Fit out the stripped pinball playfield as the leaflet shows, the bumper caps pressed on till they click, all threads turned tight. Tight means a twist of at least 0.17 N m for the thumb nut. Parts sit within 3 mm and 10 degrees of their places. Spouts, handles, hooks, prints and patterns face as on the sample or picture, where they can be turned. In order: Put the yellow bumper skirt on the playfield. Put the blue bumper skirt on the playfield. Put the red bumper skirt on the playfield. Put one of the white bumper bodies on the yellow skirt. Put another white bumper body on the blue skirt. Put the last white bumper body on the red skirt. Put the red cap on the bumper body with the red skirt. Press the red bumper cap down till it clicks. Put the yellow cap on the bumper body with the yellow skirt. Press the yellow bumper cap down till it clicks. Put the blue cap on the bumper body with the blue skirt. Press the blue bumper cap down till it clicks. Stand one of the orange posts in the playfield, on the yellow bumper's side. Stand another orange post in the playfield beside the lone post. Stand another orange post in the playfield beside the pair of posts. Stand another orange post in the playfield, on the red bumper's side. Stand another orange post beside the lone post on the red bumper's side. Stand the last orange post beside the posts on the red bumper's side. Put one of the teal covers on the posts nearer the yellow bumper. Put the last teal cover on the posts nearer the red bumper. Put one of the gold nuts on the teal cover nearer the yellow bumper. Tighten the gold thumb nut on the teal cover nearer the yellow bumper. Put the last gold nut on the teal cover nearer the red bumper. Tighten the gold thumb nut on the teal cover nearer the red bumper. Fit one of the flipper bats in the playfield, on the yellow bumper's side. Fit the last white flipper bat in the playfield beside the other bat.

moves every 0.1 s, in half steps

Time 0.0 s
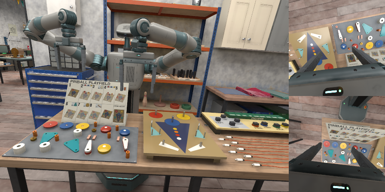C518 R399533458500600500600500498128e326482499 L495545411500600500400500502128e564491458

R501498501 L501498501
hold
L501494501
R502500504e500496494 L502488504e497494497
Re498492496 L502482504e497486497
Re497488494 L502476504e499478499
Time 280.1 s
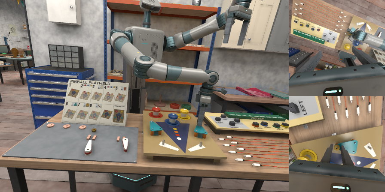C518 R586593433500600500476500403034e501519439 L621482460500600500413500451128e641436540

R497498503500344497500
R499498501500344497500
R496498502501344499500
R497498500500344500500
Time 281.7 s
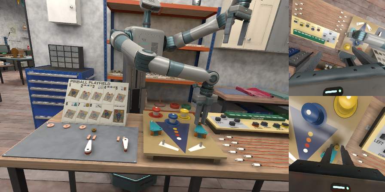C518 R586593433499600501595500530028e502511436 L621482460500600500413500451128e641436540

hold
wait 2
R497498500500506500500
R497498500500542500500
R497498500500584500500
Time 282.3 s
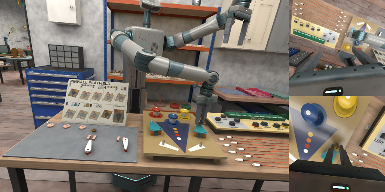C518 R586593433500600501597500525024e502511436 L621482460500600500413500451128e641436540

R497498500500620500500
R497498500500640500500
R497498500500646500500
R496498502500640500500
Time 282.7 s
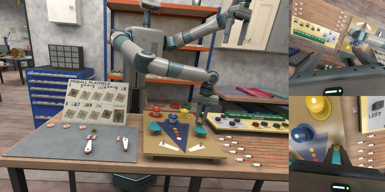C518 R586593433500600501595500469024e501513436 L621482460500600500413500451128e641436540

R496498502499602501500
R496498502499560501500
hold
hold
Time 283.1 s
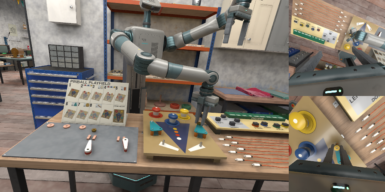C518 R586593433500600501565500424024e501514437 L621482460500600500413500451128e641436540

hold
hold
R496498502500544500500
R496498502499588501500
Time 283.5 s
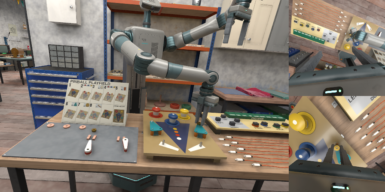C518 R586593433500600501564500423024e501514437 L621482460500600500413500451128e641436540

R496498502500624503500e506524514
R496498502500632503500
R496498502500602503500
R496498502501562501500
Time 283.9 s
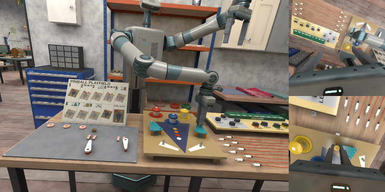C518 R586593433501600500503500400024e500518438 L621482460500600500413500451128e641436540

hold
hold
hold
hold
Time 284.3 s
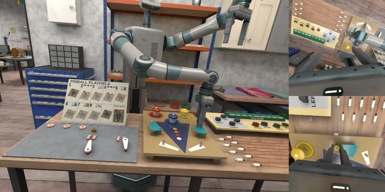C518 R586593433500600500491500400024e500518438 L621482460500600500413500451128e641436540

R496498502501544501500
R496498502501588501500
R496498502501626501500
R494498503501634501500
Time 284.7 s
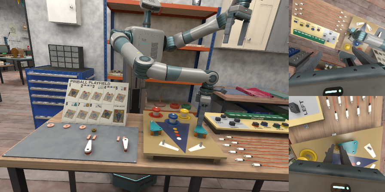C518 R586593433500600500467501405024e500520439 L621482460500600500413500451128e641436540

R494498503501604501500
R496498504501564501500
hold
hold
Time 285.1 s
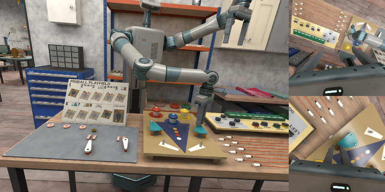C518 R586593433500600500426501432024e500522439 L621482460500600500413500451128e641436540

hold
hold
R496498504501550501500
R496498504501594501500
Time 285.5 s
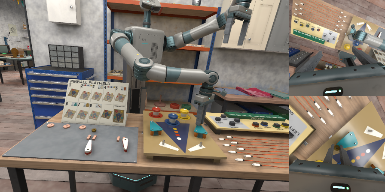C518 R586593433500600500422500437024e500522440 L621482460500600500413500451128e641436540

R497498503503632500500
R497498503501640499500
R497498500501608499500
R497498500500564500500
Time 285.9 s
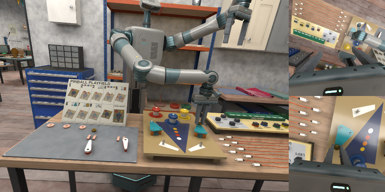C518 R586593434500600501400501496022e500525441 L621482460500600500413500451128e641436540

R497498500500532500500
hold
hold
hold
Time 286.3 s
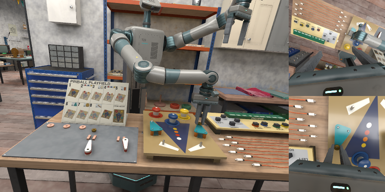C518 R586593434500600501400500506022e500526441 L621482460500600500413500451128e641436540

R497498500500552500500e506516511
R497498500500596500500
R497498500500634500500
R497498500500642500500
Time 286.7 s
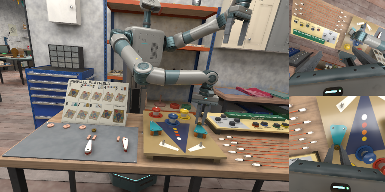C518 R586593434501600501408500539023e500528443 L621482460500600500413500451128e641436540

R497498500500612500500
R497498500500570500500
R496498502
hold
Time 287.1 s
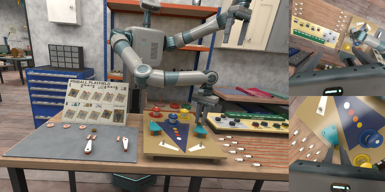C518 R586593433501600500434500575024e501531445 L621482460500600500413500451128e641436540

hold
hold
R496498502500504500510
hold
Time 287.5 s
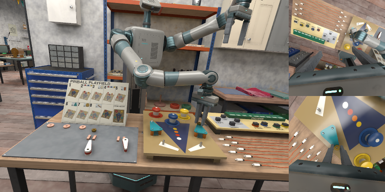C518 R586593433501600500436500576026e500531445 L621482460500600500413500451128e641436540

R497498500500498500500
R499496501500472500500
R499496501500440500500
R499496501500402500500
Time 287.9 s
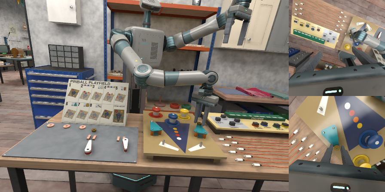C518 R586593433501600500428500569033e501530444 L621482460500600500413500451128e641436540

R496498502500374500500
R497498500500356497500
R496498502500348497500
R497498500501346499500
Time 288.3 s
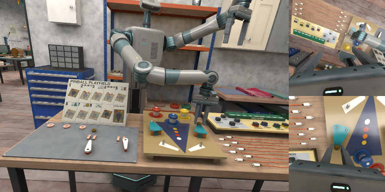C518 R586593433500600501400500506033e500526441 L621482460500600500413500451128e641436540

R497496500500346500500
R497498500500346500500
R497496500499344499500e505478494
R496498502500344497500
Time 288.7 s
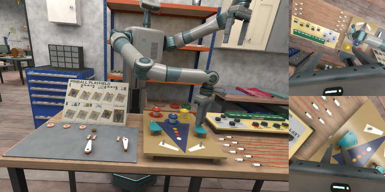C518 R586593433500600501428500431033e501521439 L621482460500600500413500451128e641436540

R496496502500346497500
R496498502500360500500
R497498500500380500500
R499498501500418500500
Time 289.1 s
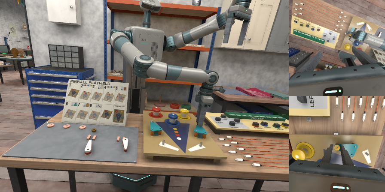C518 R585593433500600500496500400033e501518438 L621482460500600500413500451128e641436540

hold
hold
hold
R496498502
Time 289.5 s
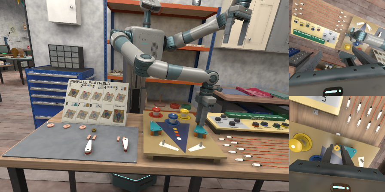C518 R586593433500600500516500401033e501517438 L621482460500600500413500451128e642436540

hold
R496498502500500500467
hold
hold
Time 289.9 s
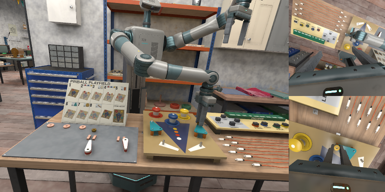C518 R586593433500600500516500401024e501517438 L621482460500600500413500451128e641436540

hold
R497498503500506500500
R497498503500544500500
R497498503500588500500
R496498502500626500500
R496498502501638501500
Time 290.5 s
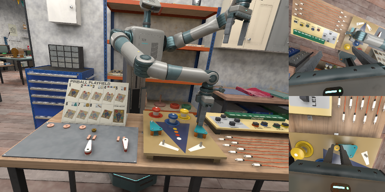C518 R586593433500600500493500400024e501518438 L621482460500600500413500451128e642436540

R496498502501608501500
R497498503
R497498503500538500500
hold
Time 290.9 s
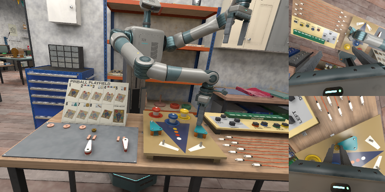C518 R586593433500600501445500416024e501520439 L621482460500600500413500451128e642436540

hold
hold
hold
R497498503501538499500
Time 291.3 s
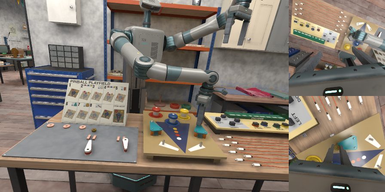C518 R586593433500600500443500418023e501520439 L621482460500600500413500451128e642436540

R497498503501562499500
R497498503501562499500
hold
R499498501
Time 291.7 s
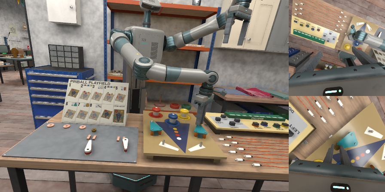C518 R585593433500600501425501434024e500521439 L621482460500600500413500451128e642436540

R499498501500512500500
hold
hold
hold
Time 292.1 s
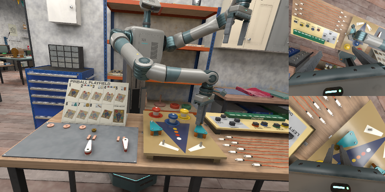C518 R586593433500600501423501437023e500521439 L621482460500600500413500451128e642436540

R499498501500504500514
hold
R497498500
hold
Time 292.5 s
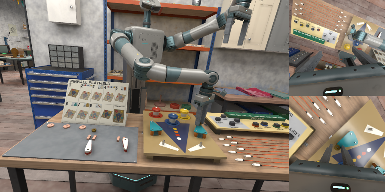C518 R586593434500600501422500437037e500521440 L621482460500600500413500451128e642436540

R494494500
R489482501500496500500
R476466500500490500500
R442462499500478500500
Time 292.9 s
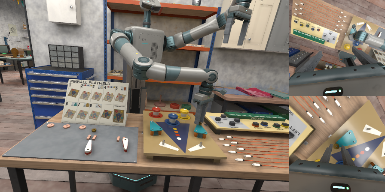C518 R585592433500600501423500436037e499521439 L621482460500600500413500451128e641436540

R408466497500468500500e413502459
R377478496500458500500
R360486497501452501500
R353492496501448501500
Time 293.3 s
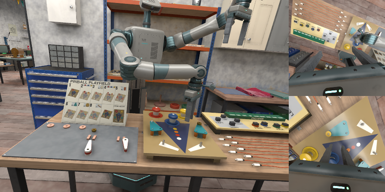C518 R569587433500600500436500423037e484521431 L621482460500600500413500451128e641436540

R348496498501446501500
R346498498501446501500
R346498498501446501500
R346500498501446501500
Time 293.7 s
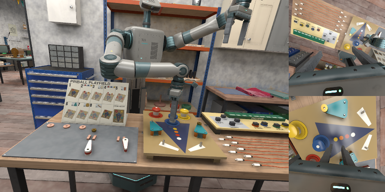C518 R544587431500600500464500407037e461520426 L621482460500600500413500451128e641436540

R346500498501446501500
R346500498501446501500
R346498498501446501500
R346498498501446501500
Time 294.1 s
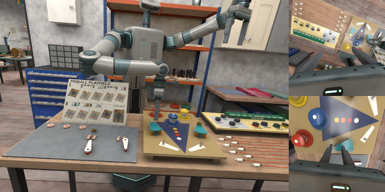C518 R520587430500600500492500400037e438517425 L621482460500600500413500451128e641436540

R347498496501446501500
R348498498501446501500
R348498498501446501500
R348498498500448500500
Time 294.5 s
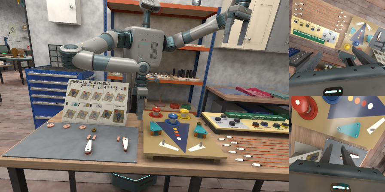C518 R500587429500600500518500402037e415512429 L621482460500600500413500451128e641436540

R348498498500448500500
R348498498500446500500
R348498498499446501500
R350500499500446503500
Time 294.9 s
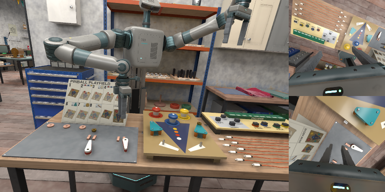C518 R473587428500600500548500412037e393505438 L621482460500600500413500451128e641436540

R351504497500448503500
R358510499501448501500
R365518497500452500500
R380530499500454500500
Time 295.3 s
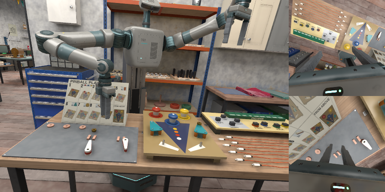C518 R451589427500600500570500428037e375498450 L621482460500600500413500451128e641436540

R395542500500458500500
R422554500499462501500
R445562498499468501500
R469558502499476501500
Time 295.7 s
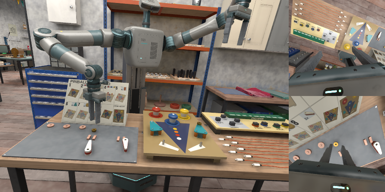C518 R439598427500600500583500444037e368495457 L620482460500600500413500451128e641436540

R483548501
R494530503500492500500
R497518503
hold
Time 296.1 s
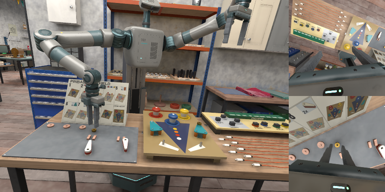C518 R438603427499600500585500448037e369496457 L621482460500600500413500451128e641436540

hold
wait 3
R503496503
R504496504
R507496504e508500491
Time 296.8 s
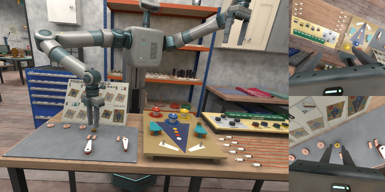C518 R438603427499600500585500448037e369496457 L621482460500600500413500451128e641436540

R504498504e507500493
R503498503e505500494
Re505500494
hold
